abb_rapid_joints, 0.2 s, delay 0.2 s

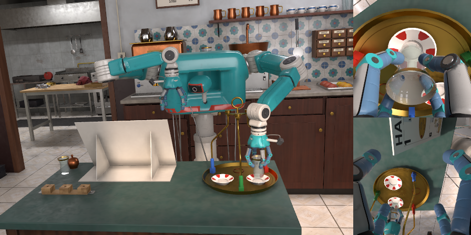R joints 81 53 -58 120 -80 99 139, 361 -161 319, -2 0 -100, -58 81 1, 104, tips 0 -59 123, 58 0 124, 0 59 123, -59 0 123. L joints 83 36 -102 78 -84 59 64, 508 162 83, 0 -1 -100, 99 11 0, 31, tips 0 21 123, 23 0 123, 0 -24 123, -23 0 123. Torso joints 487. Base. Camera 1762 -166 575, -98 1 -22, 2 100 -7
T_ROB_R: MoveAbsJ [81.5,53.1,-58.1,120.4,-80.0,99.4,139.2], vmax, fine, tool0;
T_ROB_R: g_MoveTo 104.1;
T_ROB_R: Set_thumb [0.0,-58.9,123.4];
T_ROB_R: Set_index [58.2,0.0,123.5];
T_ROB_R: Set_middle [0.0,58.6,123.5];
T_ROB_R: Set_ring [-58.6,0.0,123.5];
T_ROB_L: MoveAbsJ [83.2,35.8,-101.6,77.8,-84.5,59.5,63.5], vmax, fine, tool0;
T_ROB_L: g_MoveTo 31.3;
T_ROB_L: Set_thumb [0.0,20.6,123.2];
T_ROB_L: Set_index [23.0,0.0,122.7];
T_ROB_L: Set_middle [0.0,-24.1,123.2];
T_ROB_L: Set_ring [-23.3,0.0,122.7];
Set_torso [486.5];
Set_base [0.0,0.0,0.0];

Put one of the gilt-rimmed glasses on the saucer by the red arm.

T_ROB_R: Set_thumb [0.0,-59.5,123.4];
T_ROB_R: Set_index [58.5,0.0,123.5];
T_ROB_R: Set_middle [0.0,58.9,123.4];
T_ROB_R: Set_ring [-58.9,0.0,123.5];
T_ROB_L: MoveAbsJ [82.5,34.8,-101.8,76.8,-84.9,59.0,63.5], vmax, fine, tool0;
T_ROB_L: g_MoveTo 16.7;
T_ROB_L: Set_thumb [0.0,11.5,119.2];
T_ROB_L: Set_index [11.0,-3.0,117.7];
T_ROB_L: Set_middle [0.0,-8.6,117.5];
T_ROB_L: Set_ring [-10.3,-3.0,117.7];
